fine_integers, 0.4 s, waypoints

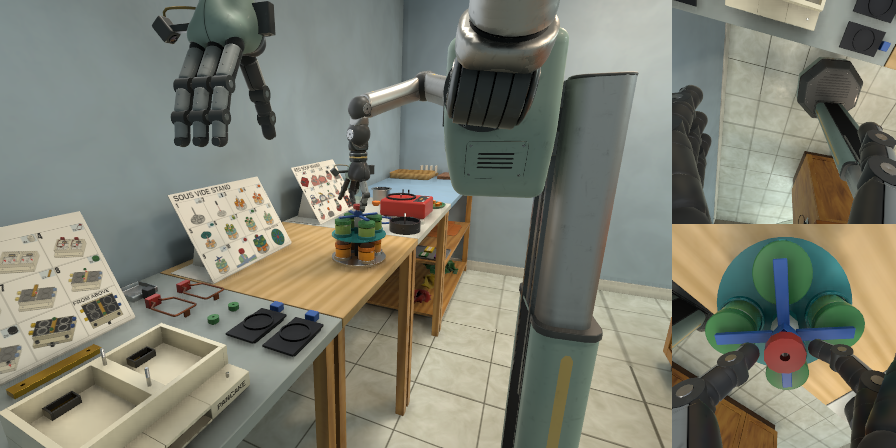R 415 -343 197, 1 0 -100, 66 -75 0, 42, tips 0 -31 144, 23 100 131, 0 29 146, -23 102 130. L 367 423 461, 0 0 -100, 0 -100 0, 126, tips 0 76 145, 23 -74 147, 0 -74 147, -23 -74 147. Base. Camera 116 821 466, 30 -92 -27, -95 -30 -2
41482,-34287,19678,29406,11053,119,4186,0,-3081,14443,2303,10026,13130,0,2875,14607,-2303,10162,13014,36670,42339,46085,31405,5,-31,12610,0,7572,14487,2303,-7406,14654,0,-7406,14654,-2303,-7406,14654,0,0,0

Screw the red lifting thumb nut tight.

41489,-34352,19644,29261,11418,103,3689,0,-2731,14543,2303,10306,12856,0,2575,14707,-2303,10280,12935,36694,42342,46064,31404,7,-25,12610,0,7572,14487,2303,-7406,14654,0,-7406,14654,-2303,-7406,14654,-9,-7,-2
